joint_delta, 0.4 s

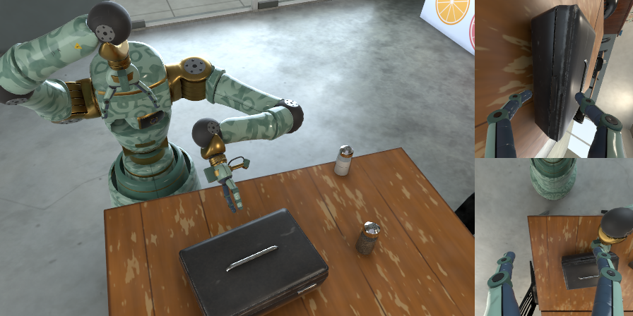R joints 152 15 -85 75 133 -115 -19, 357 -13 1037, 0 0 -100, 0 100 0, 83, tips 0 -50 96, 0 49 97. L joints 91 50 -64 130 -145 96 73, 494 151 834, 83 11 -55, 54 7 84, 48, tips 0 29 97, 0 -29 97. Torso joints 129. Camera 979 -5 1509, -66 22 -72, 32 95 0

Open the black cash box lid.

R499500499500499501500500 L495502499486496476492501t500500499i500500500
